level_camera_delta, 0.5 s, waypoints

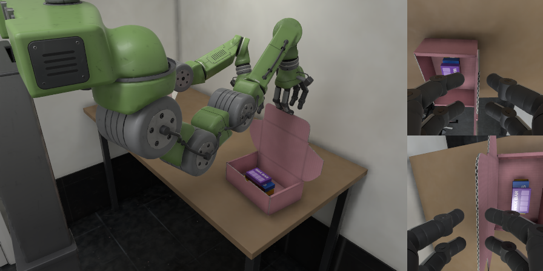R 293 434 981, 21 97 14, -81 26 -52, 22, tips 18 -19 147, 18 19 146, -18 19 147, -18 -19 147. L 188 527 1141, 21 91 -35, 84 2 54, 24, tips 18 20 147, 18 -20 146, -18 -20 146, -18 20 146. Base. Camera 1541, 0 49 87, 100 0 0

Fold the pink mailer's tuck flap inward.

R503527500500500500493t500505500i500496500m500495500r500505500 L500500500t500499500i500500501m500499501r500500500 B500500500
